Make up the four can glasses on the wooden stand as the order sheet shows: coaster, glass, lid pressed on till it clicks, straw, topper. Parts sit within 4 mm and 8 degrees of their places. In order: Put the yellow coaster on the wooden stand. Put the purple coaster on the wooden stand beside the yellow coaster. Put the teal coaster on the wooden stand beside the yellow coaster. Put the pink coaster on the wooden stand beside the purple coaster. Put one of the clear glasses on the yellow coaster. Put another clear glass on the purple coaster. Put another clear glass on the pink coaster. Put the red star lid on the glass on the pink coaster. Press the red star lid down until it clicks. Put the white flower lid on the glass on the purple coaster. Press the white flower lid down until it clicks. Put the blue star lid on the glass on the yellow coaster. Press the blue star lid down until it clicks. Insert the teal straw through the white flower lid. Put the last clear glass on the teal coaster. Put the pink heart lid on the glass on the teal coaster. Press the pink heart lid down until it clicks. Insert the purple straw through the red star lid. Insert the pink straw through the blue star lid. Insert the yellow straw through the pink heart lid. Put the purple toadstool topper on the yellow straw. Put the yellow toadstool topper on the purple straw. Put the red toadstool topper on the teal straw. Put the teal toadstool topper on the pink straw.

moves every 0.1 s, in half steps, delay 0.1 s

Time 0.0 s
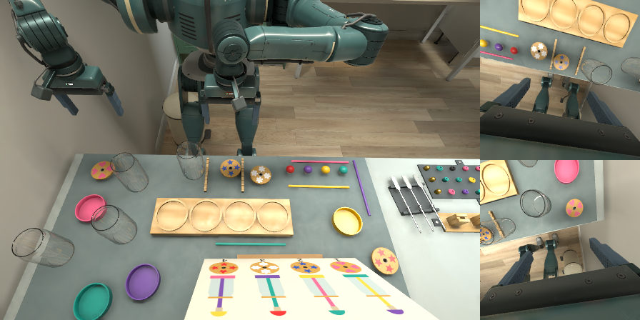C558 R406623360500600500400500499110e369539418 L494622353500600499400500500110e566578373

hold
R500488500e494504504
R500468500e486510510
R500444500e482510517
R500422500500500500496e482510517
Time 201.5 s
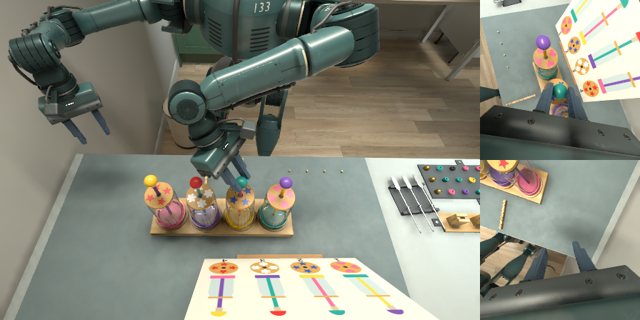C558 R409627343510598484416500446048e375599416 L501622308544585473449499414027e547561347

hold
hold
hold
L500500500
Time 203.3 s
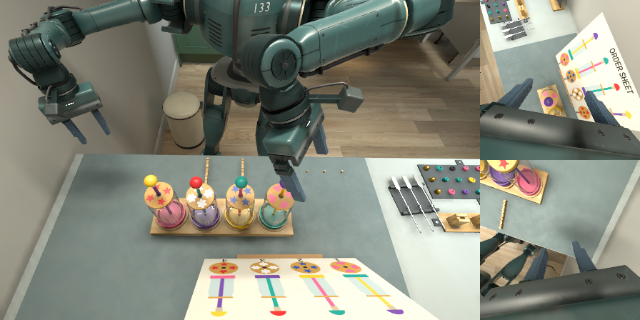C558 R409627343510598484416500446048e375599416 L536595299544585472449498414104e576550355

L556468486
L538478491
L520488495
hold
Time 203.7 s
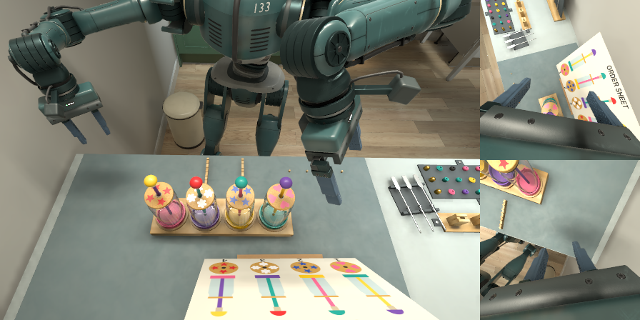C558 R409627343510598484416500446048e375599416 L545590297545585473450499413110e580549356

hold
hold
R500500500500500500540
R500500500500500500540
R500500500500500500540
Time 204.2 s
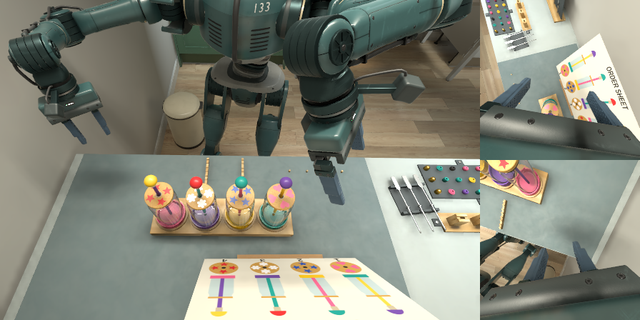C558 R409627343510598484416500446058e375599416 L545590297545585473450499413110e581549357

R500500500500500500540
R500500500500500500540
R500500500500500500534
hold
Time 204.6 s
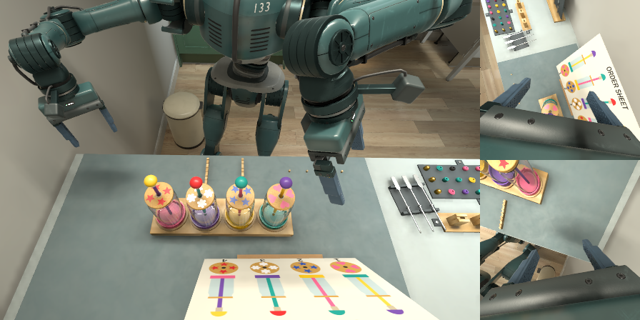C558 R409627343510598484416500446089e375599416 L545590297545585473450499413110e581549357

hold
hold
hold
hold
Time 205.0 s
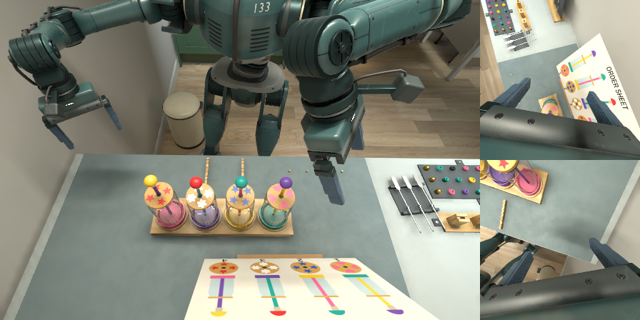C558 R409627343510598484416500446110e375599416 L545590297545585473450499413110e581549357

hold
hold
hold
hold
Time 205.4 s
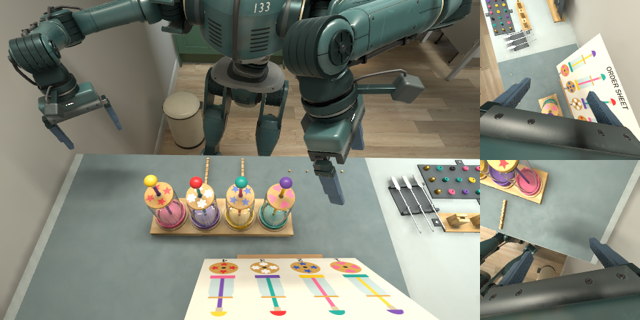C558 R409627343510598484416500446110e375599416 L545590297545585473450499413110e581549357

hold
hold
hold
hold
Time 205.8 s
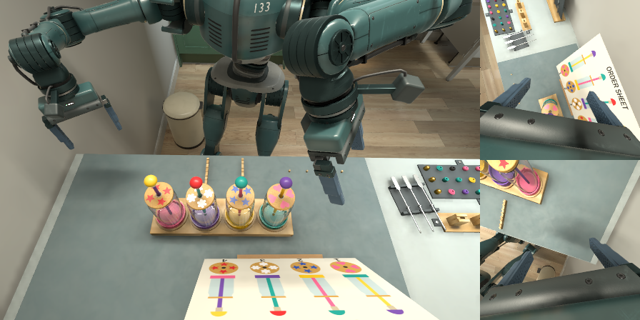C558 R409627343510598484416500446110e375599416 L545590297545585473450499413110e581549357

done
